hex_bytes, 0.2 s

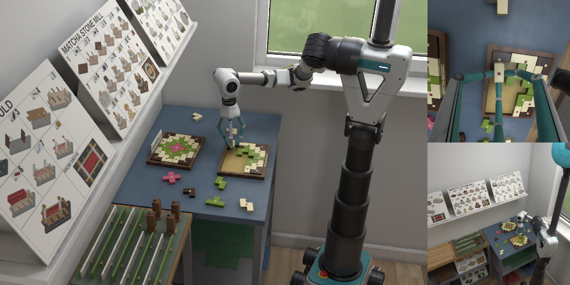R 76 1271 1912, 7 100 -1, 84 -6 -53, 24, tips 0 -18 199, 17 10 200, -15 9 200. Base. Camera 2198, 0 55 83, 100 0 0

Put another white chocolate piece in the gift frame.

79C80C82A7F07EF870F25800800800800800800800800800800800800
